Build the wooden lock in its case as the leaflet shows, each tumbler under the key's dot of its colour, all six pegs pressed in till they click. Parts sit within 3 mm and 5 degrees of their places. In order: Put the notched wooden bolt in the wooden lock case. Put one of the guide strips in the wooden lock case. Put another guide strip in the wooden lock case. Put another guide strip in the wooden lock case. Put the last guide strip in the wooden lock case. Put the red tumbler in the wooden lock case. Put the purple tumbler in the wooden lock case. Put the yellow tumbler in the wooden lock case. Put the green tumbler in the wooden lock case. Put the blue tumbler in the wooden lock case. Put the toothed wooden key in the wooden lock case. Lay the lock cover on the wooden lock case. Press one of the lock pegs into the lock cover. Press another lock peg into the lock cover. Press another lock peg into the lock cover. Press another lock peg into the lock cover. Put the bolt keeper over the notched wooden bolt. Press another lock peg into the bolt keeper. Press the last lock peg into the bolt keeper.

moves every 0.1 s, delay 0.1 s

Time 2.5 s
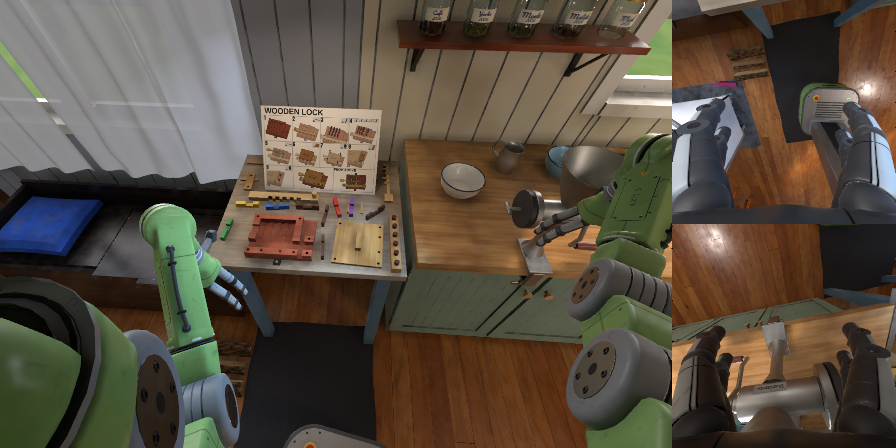C551 R643649359500600500403500524126t518426647i518574647m482574647r482426647e598598297 L428670337500600500597500476126t518574647i518426647m482426647r482574647e453629267

R499499498 L499500499
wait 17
R498499498 L500499499t500499500i500501500m500501500r500499500
R493503494501500499500t500506500i500494500m500494500r500506500 Lt500494500i500506500m500506500r500494500
R485508487502500499500t500512500i500489500m500489500r500511500 L499498499t500488500i500512500m500512500r500488500
R472517477503500499500t500511500i500489500m500489500r500511500 Lt500489500i500512500m500512500r500488500
R461524469504500498500t500509499i500490499m500490499r500511499 Lt500491500i500511500m500511500r500489500
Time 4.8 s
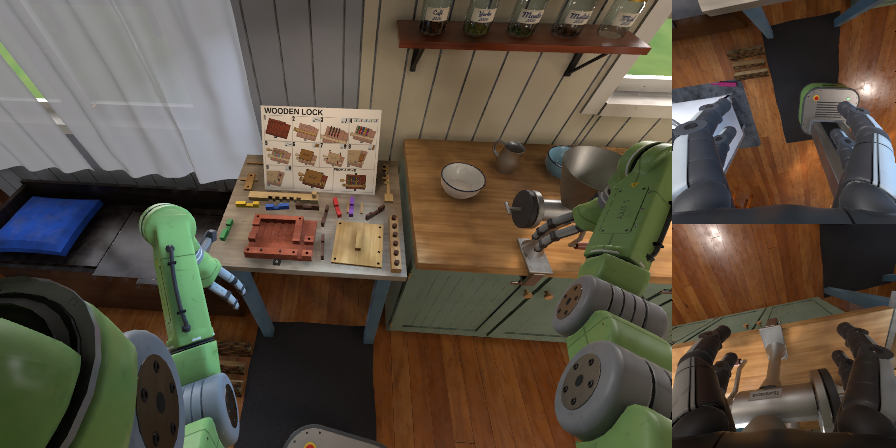C551 R639652356501600502403501524114t518435647i518565647m482565647r482435647e596605294 L428669337500600500597500476114t518565647i518435647m482435647r482565647e453628267

R455529463504500498500t500506500i500489500m500489500r500511500 Lt500494500i500511500m500511500r500489500
R454529462504500498500t500505500i500489500m500489500r500511500 Lt500495500i500511500m500511500r500489500
R453530462504500498500t500506500i500488500m500488500r500512500 Lt500495500i500511500m500511500r500489500
R455530463504500498500t500507500i500489498m500489498r500511498 Lt500493500i500511498m500511498r500489498
R461526468503500499500t500508500i500489494m500489494r500511494 Lt500492500i500511493m500511493r500489493
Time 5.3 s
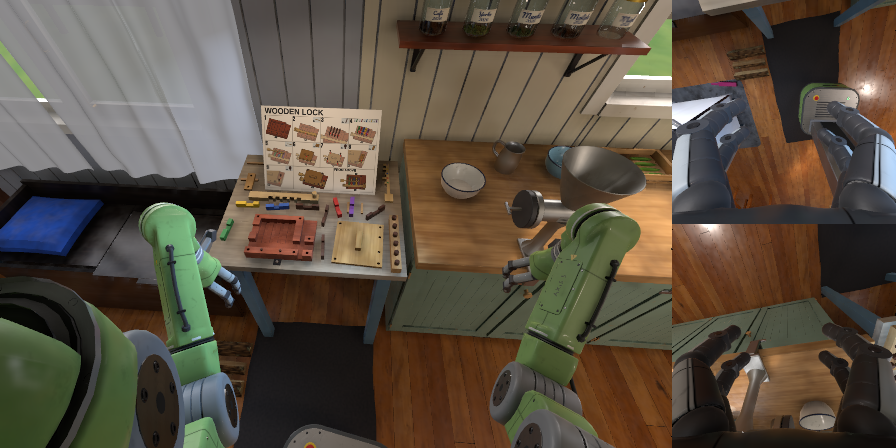C551 R615667337507599512403504524088t518445647i518549647m482549647r482451647e577635273 L428669337500600500597500476088t518555647i518451647m482451647r482549647e454628268

R469521474502500499500t500508500i500488488m500488488r500512487 Lt500491500i500512488m500512488r500488488
R478515482502500499500t500508498i500487486m500487486r500512486 Lt500491498i500512486m500512486r500488486
R487509488t500509495i500489490m500489490r500511490 Lt500491494i500511490m500511490r500489490
R494504494t500509491i500489495m500489495r500511495 Lt500491491i500511495m500511495r500489495
Rt500510487i500492498m500492498 Lt500491487
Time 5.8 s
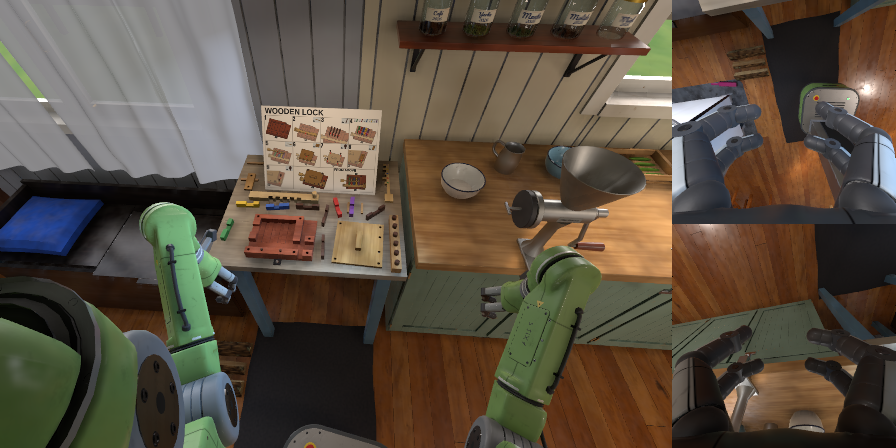C551 R603676327509598516403505525055t518459643i518530632m482530632r482470632e565645256 L428669338500600500597500476054t518541643i518470631m482470631r482530631e454628268

Rt500511488i500496499m500496499r500505499 Lt500489489
Rt500509493i500497500m500497500 Lt500491493i500503500m500503500r500497500
Rt500508497i500499500m500499500r500501500 Lt500492497
Rt500497503r500501500 Lt500503502i500503499m500503499r500497499
Rt500503498i500492497m500492497r500508497 L500499498t500495497i500512495m500512495r500488495
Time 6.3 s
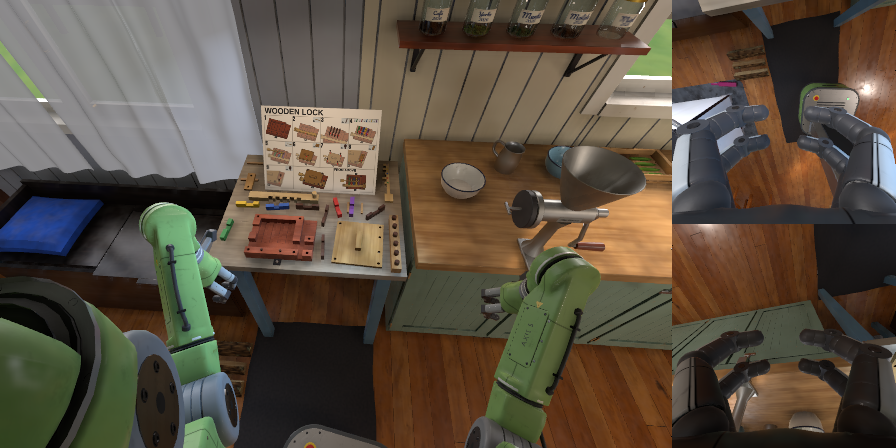C551 R603676327508598515403504525034t518474631i518523631m482523631r482476630e564645255 L428669338500600500597500476033t518526631i518477631m482477631r482523631e454628268

R499499498t500503499i500499500m500499500r500501500 L500499498t500498499i500501499m500501499r500499499
Rt500506497i500496498m500496498r500503499 Lt500495499i500497501m500497501r500503501
R500500499t500503500i500504501m500504501r500497501
Ri500503501m500503501r500497501
hold
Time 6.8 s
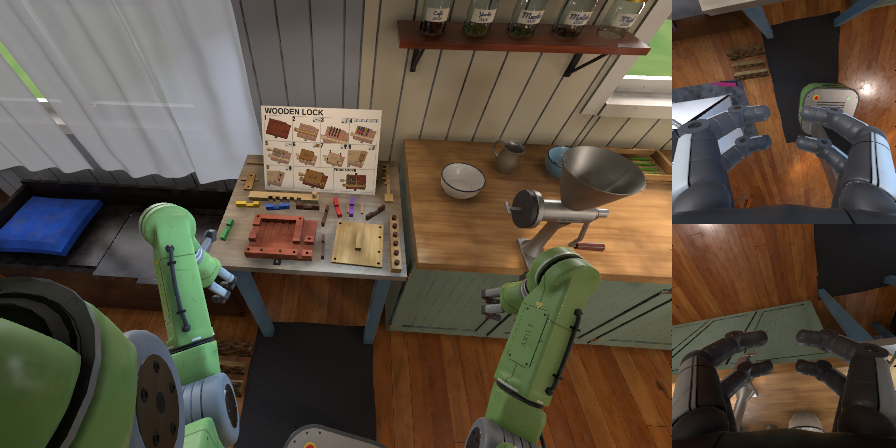C551 R603676327508598515403504525028t518477630i518521630m482521630r482479630e564645255 L428669337500600500597500476029t518523631i518478630m482478630r482522630e454628268

B502501501
B507503504
B515507508
B524511512
B532514516
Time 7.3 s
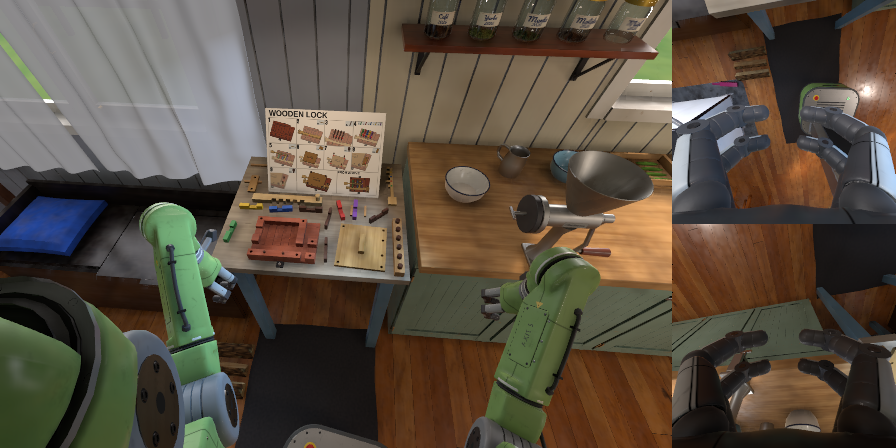C551 R602676328508598516403504525030t518477630i518523631m482523631r482477630e564645256 L428669339500600501597501476030t518523631i518477630m482477630r482523630e454628269

B538517520
B543520523
B548522525
B552523527
B554525529
